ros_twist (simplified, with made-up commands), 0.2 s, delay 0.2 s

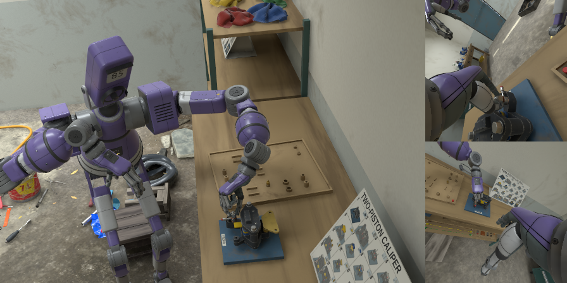R 481 -54 1089, 0 1 -100, 67 74 1, 96, tips 15 -12 123, 21 106 124, 4 106 125, -13 107 122. L 572 266 914, 40 -11 -91, 14 99 -6, 5, tips 17 -33 124, 17 -59 125, 7 -45 62, -10 -43 56. Base. Camera 1690 -211 2014, -78 30 -55, 40 91 -7

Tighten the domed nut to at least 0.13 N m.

right_twist: {linear: {x: 0.000, y: 0.000, z: 0.000}, angular: {x: 0.00, y: 0.00, z: 0.00}}
right_gripper: {position: 0.096}
right_thumb: {thumb_x: 0.000, thumb_y: 0.000, thumb_z: 0.000}
right_index: {index_x: 0.000, index_y: 0.000, index_z: 0.000}
right_middle: {middle_x: 0.000, middle_y: 0.000, middle_z: 0.000}
right_ring: {ring_x: 0.000, ring_y: 0.000, ring_z: 0.000}
left_twist: {linear: {x: -0.001, y: -0.001, z: -0.003}, angular: {x: 0.00, y: 0.00, z: 1.27}}
left_gripper: {position: 0.008}
left_thumb: {thumb_x: 0.000, thumb_y: 0.011, thumb_z: 0.001}
left_index: {index_x: -0.002, index_y: -0.011, index_z: 0.001}
left_middle: {middle_x: 0.000, middle_y: 0.000, middle_z: 0.000}
left_ring: {ring_x: 0.000, ring_y: 0.000, ring_z: 0.000}
cmd_vel: {linear: {x: 0.000, y: 0.000}, angular: {z: 0.00}}
